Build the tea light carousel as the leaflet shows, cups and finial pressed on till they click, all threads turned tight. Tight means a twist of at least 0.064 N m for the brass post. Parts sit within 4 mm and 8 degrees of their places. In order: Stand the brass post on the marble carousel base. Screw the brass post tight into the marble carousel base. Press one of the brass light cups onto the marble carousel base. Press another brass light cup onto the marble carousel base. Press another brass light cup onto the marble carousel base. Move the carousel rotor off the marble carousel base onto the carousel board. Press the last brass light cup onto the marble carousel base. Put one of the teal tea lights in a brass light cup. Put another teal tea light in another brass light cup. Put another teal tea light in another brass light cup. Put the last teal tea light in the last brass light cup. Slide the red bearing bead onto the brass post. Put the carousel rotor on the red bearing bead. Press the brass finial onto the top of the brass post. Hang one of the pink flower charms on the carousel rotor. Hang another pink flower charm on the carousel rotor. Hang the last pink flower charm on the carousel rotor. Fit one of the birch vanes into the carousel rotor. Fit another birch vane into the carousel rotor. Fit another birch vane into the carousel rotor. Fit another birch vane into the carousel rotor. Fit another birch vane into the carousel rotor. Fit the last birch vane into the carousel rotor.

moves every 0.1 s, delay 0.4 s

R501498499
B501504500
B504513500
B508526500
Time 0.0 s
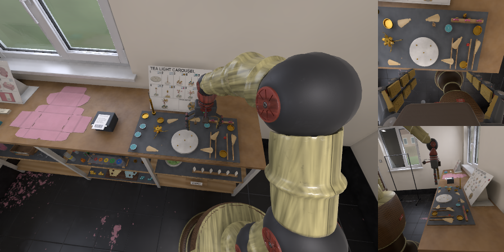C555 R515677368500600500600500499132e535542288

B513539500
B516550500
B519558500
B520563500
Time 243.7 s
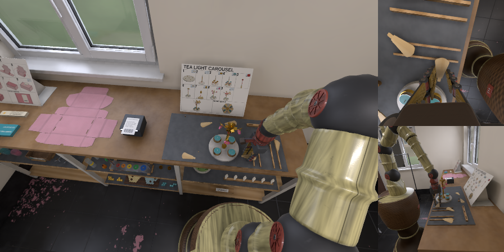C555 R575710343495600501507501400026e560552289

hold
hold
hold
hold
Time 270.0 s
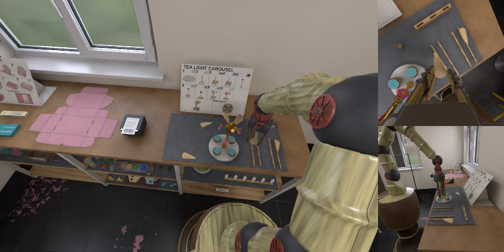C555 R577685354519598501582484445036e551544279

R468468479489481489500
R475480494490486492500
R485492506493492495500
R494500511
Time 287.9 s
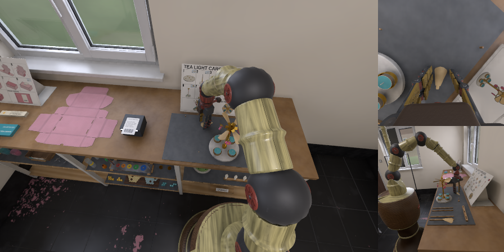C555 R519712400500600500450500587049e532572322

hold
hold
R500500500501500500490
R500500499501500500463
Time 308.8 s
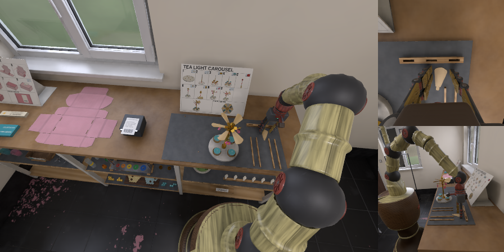C555 R612713387500600500600500493050e578573316

R499502498500500500460
R498502498500500500490
R498502498500500500462
hold
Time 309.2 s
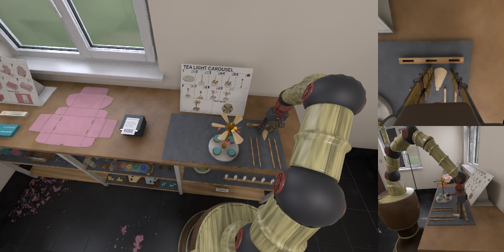C555 R612713387500600500600500493044e579573317

hold
R499500498
R499494498
R498484498501501500500
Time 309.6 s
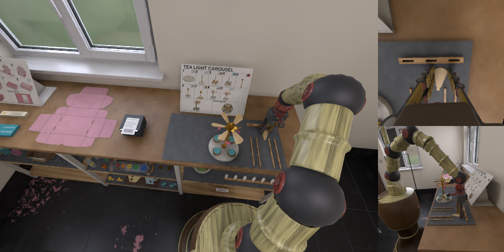C555 R612713387500600500600500493037e579573317

R495467495502505499500
R489454489504511498500
R480449480508521497500
R471452471511531498500
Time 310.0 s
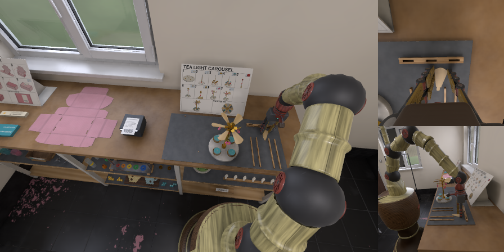C555 R612713387500600499600500493036e578573317

R466456466514537499500
R465457466515538500500
R465457466515538502500
R465457466516538504500
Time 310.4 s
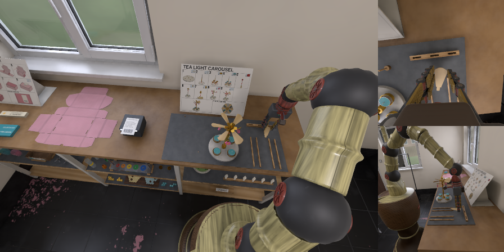C555 R608698383503600506597498478036e572561305

R466458466517536506500
R467458467517535507500
R469460469517533509500
R470464471516530509500
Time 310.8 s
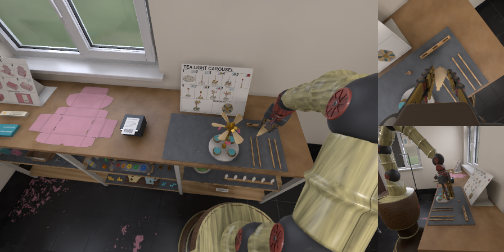C555 R595681370512596524573507433036e558545280

R470475480512522507500
R471487491508513504500
R478498500
R486502503
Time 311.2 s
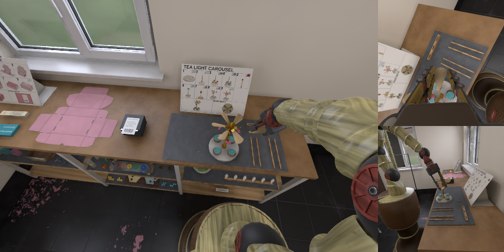C555 R582664358520590539532532411036e546538251

R494501502
R498500499
hold
hold
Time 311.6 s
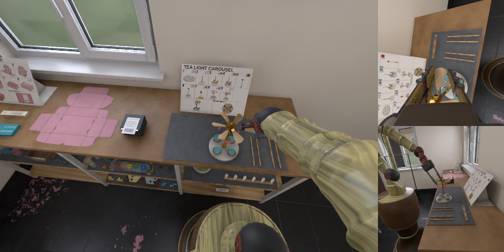C555 R571658353524585546510545411036e544541236

hold
hold
hold
hold
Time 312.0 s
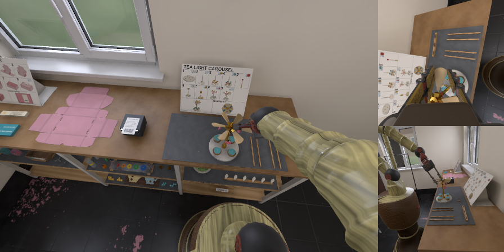C555 R569659353523586546510545411036e544541235

R502499499
hold
hold
hold
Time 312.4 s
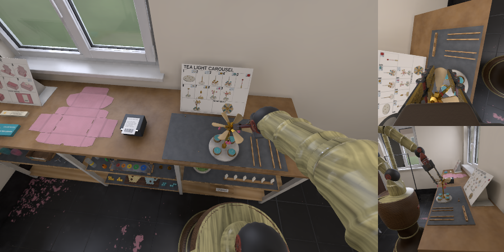C555 R569659353523586546510545411036e544541235

hold
R500499500500499501500
R498499502501498501500
R497499503501498501500
R496498502
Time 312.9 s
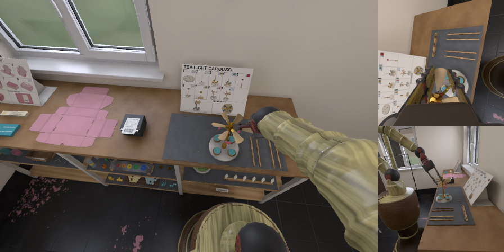C555 R569659353523586546510545411036e544541236

R496498501
R495499500
hold
R499499499
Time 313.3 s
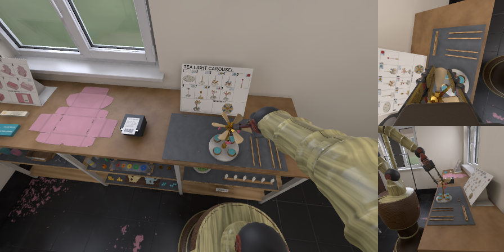C555 R568659354521586547512545412036e544540236

R500499499
hold
R499499499
R497499500
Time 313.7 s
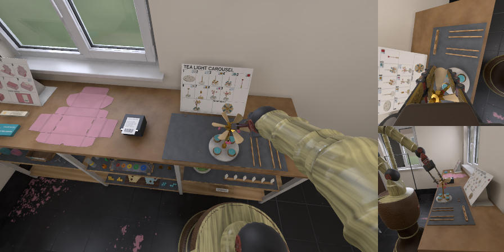C555 R567659355521586547512546412036e544541236

R495499500
R495499500
R496499499
R498499499
hold
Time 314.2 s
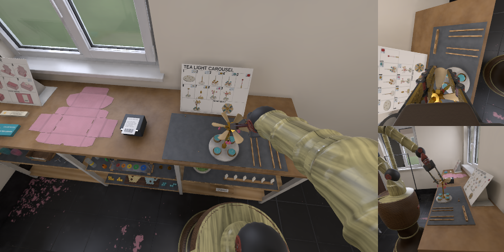C555 R566659355521586547512546412036e544541236

hold
hold
R501501500500496504500
R502502501500494506500
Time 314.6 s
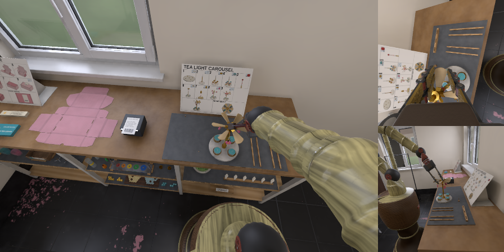C555 R564660355521586547512546412036e544541236

R503503502500494507500
R502502501500495506500
R502500500
R501499500500497501500
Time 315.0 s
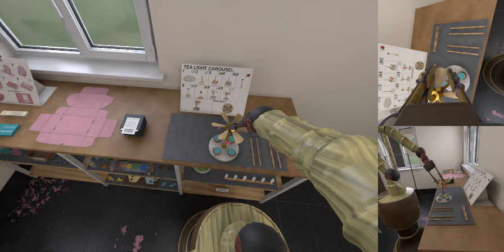C555 R564660356517586548513546412036e544541237

R500498501500496500500
R501498502500495500510
R501499501500497500509
hold
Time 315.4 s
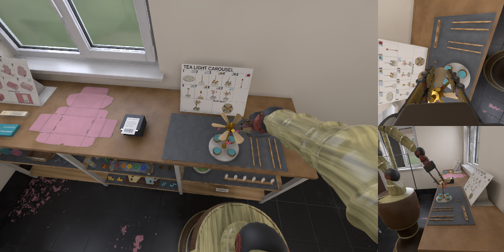C555 R565661356509587548515547413036e544538240

hold
hold
hold
R501497499
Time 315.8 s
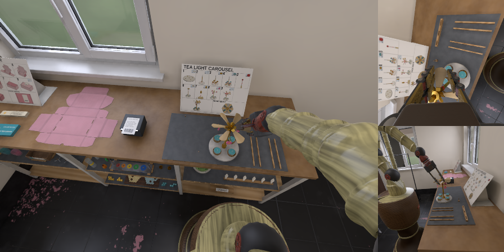C555 R565661357507587549519547414037e544538241

R501491496
R502482493499500501540
R502469494494500502540
R502461499487502503540
R501463511479504504540
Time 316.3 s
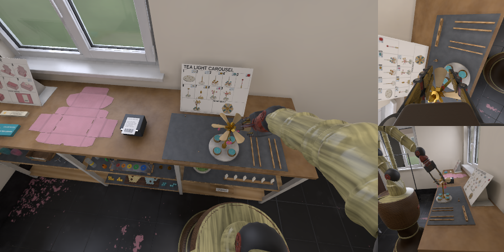C555 R565661357507587549519547414045e544538241

R500472521474505505540
R499477520474505505540
R500479512477505504540
R500481502484504502540
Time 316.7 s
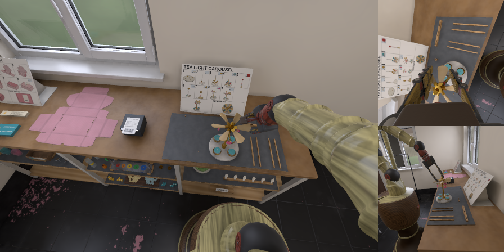C555 R565650356505591542517541410050e543536238

R500486497490502501540
R499492496495501501540
R500497498
hold
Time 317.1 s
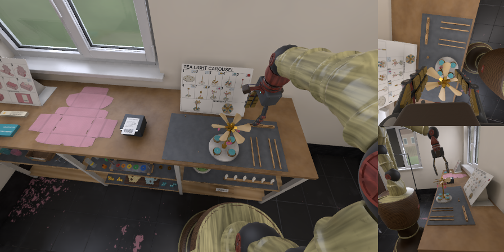C555 R565640362501600509509509401083e547534258

hold
hold
hold
R498499502500493502500
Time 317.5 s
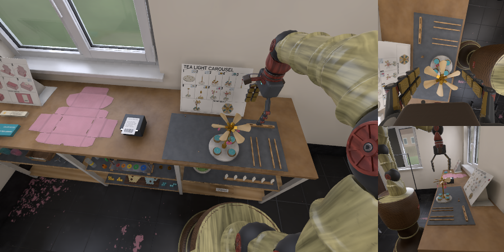C555 R565637362500600500507500400118e548534264

R495499505499484504500
R490499511499470507500
R486499516499459510500
R483501518501451513500
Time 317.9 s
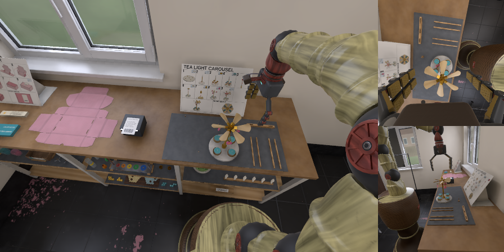C555 R565637362500600500507500400132e548534264

R483505518503448515460
R484509517506447517460
R485512515508447518460
R486515514510448518500
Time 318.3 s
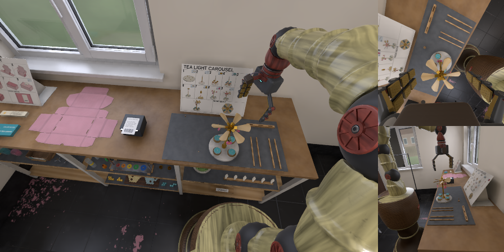C555 R561637366492600496543500410132e549536270

R486517514512449518500
R486518513514452519500
R487519512515456519460
R487521508513465516460
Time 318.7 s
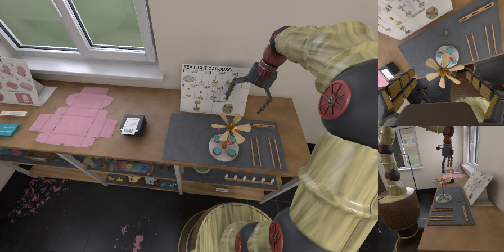C555 R554640373474596490591520463132e552540282

R487522503510475511460
R489517499506487506460
R492511497503496502460
R496505497501500500463
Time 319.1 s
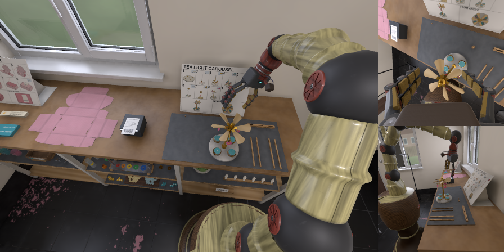C555 R548648379459590483584544531109e556546295

hold
hold
hold
hold
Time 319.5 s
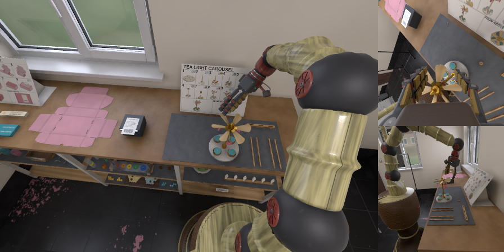C555 R544656379454586481569549554072e556550299

hold
hold
R497504497
R494510496500501501500
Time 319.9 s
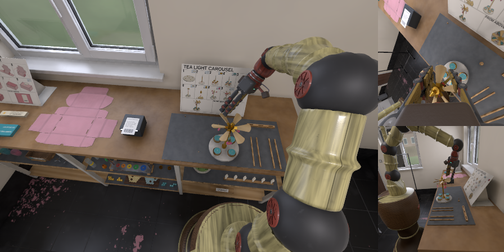C555 R544656379454587481569548554045e556550299

R492512495
R494509496500500500460
R497505497500500500460
R500501498500500500460
R501499499
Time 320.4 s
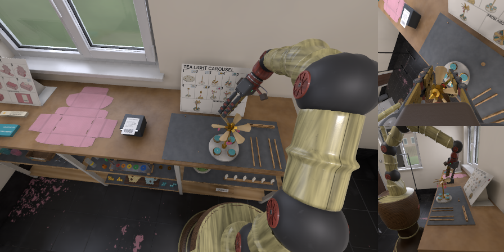C555 R542659379453586482569549553045e556550300

R501498499500500500460
hold
hold
hold
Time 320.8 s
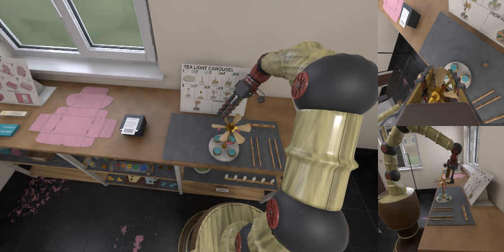C555 R541662378453586481569549553037e556551300

R500498499501500500500
R500498499502499501500
R500497498504498501500
R500496497505497502500
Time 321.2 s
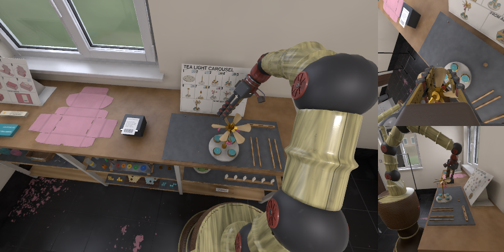C555 R541661378453586481569549553036e556551300

R499496497505495501500
R498497497504494501500
R497498498502494500500
R498499498500495499500
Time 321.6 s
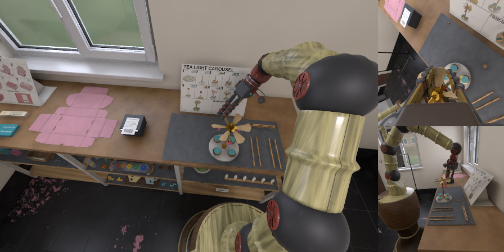C555 R541661378452586483568548556036e556550299

R498500498498496498500
R499500499497497498500
R500500499497498498500
R502500500498502499500
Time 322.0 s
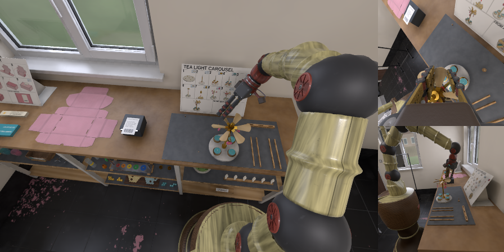C555 R540661377453587484563546563036e555549298

R504499500500505500510
R504498499501504500509
R502498499501502500500
hold
